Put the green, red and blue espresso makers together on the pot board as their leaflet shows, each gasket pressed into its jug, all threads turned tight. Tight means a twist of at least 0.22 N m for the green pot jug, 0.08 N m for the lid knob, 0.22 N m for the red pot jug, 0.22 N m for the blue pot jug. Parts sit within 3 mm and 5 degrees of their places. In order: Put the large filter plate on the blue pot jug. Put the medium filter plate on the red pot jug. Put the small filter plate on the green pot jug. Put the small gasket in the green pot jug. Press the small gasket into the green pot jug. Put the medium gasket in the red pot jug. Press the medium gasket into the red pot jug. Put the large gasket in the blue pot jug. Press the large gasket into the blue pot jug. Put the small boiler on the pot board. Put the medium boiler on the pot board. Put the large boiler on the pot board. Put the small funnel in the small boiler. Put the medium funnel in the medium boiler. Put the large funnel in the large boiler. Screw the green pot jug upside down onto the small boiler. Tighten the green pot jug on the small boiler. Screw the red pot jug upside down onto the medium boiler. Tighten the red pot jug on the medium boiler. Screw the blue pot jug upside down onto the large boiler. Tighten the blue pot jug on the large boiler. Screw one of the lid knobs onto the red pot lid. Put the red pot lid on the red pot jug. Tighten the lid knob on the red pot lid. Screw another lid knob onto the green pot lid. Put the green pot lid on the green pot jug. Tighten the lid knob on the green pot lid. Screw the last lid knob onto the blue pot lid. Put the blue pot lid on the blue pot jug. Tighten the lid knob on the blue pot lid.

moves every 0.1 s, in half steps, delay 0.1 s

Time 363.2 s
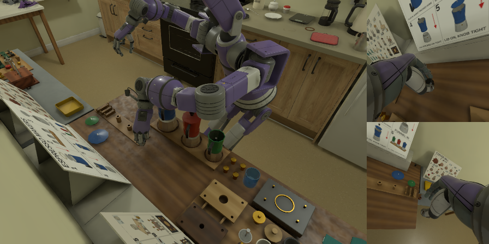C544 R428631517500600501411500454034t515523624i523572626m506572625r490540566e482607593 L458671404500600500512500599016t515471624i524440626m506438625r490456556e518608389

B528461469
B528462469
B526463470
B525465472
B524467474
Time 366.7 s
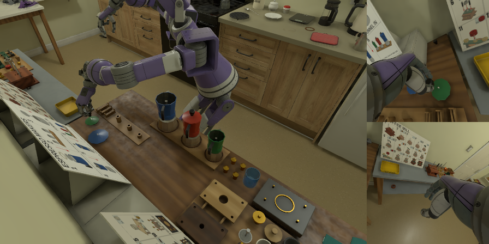C544 R390631584500600500402500478034t515523624i523572626m506572625r490540566e463607641 L378687466500600500538500593016t515471625i523441625m506438625r490456556e443618442

L495518507e496504511
L494532511498500499500
L497530509
L499520504
L500512500
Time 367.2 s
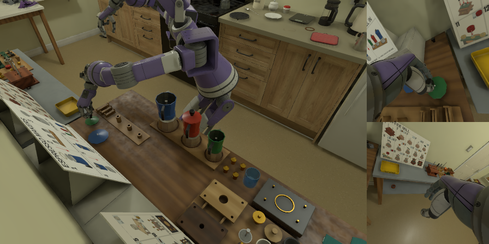C544 R390631584500600501402500479034t515523624i523572626m506572625r490540566e463607641 L377692467501600499538500593017t515471625i523441625m506438625r490456556e442621445

L500508500
hold
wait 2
L500502500
Lt502486496
L500504500500520500500
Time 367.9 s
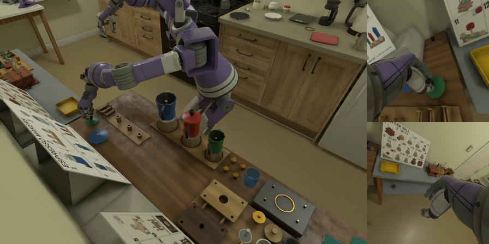C544 R390631584500600500402500478034t515523624i523572626m506572625r490540566e463607641 L377694467500600499538501593016t515471625i523441625m506438625r490456556e442622446

L500504500500558500500
L500504500500584500500t503485496i499511496
L502504501500592500500t503482495i499512496m500505498
L502504501500592500500t504480494m500506497
L502504501500594500500t504479494i497513495
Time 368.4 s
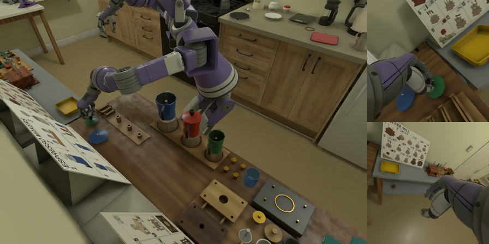C544 R390631584500600500402500478034t515523624i523572626m506572625r490540566e463607641 L377695468500600499580501560016t514471624i524441625m506438625r490456556e448620434

L503506499501592498500
L503506499503594499500
L503504499502572501500
L501502496501534503500
hold
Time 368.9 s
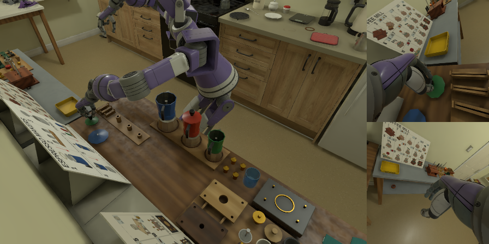C544 R390631584500600500402500478034t515523624i523572626m506572625r490540566e463607641 L377695468499600499599501483016t514471624i524442625m506438625r490456556e456617422

L501504498
hold
L500490500
L501470498
L505448498500492500500t504483495i498511496m500505499
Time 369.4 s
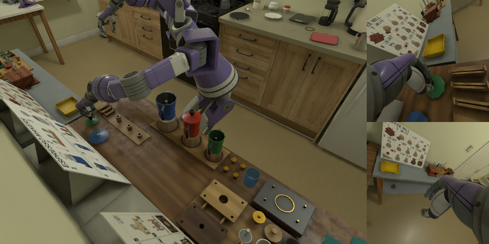C544 R390631584500600500402500478034t515523624i523572626m506572625r490540566e463607641 L377694468499600500598501480016t514471624i524442625m506438625r490456556e457616421

L517434495500478500500t504486496i498510496m500504499
L533424491500458500500e519460481
L550420484501434498500t505484495i498511496m500505498e518454485
L560424481501422498500t504482495i498512496m500506498e514460490
L564428482500416500500t504480494i498513495m500507497e504466499
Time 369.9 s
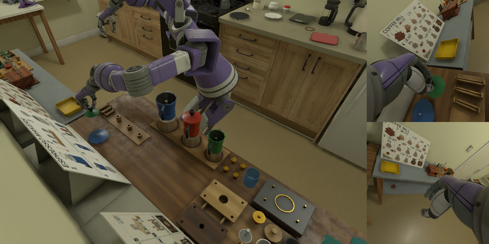C544 R390631584500600500402500478034t515523624i523572626m506572625r490540566e463607641 L383678466499600500600501503016t514471625i523441625m506438625r490456556e461607417

L564434480501414498500e494466511
L564434480499416497500e488462517
L564434480499416497500e487466519
Re500496500 L564436482499416497500e489456524
L564436482499416496500e494430530
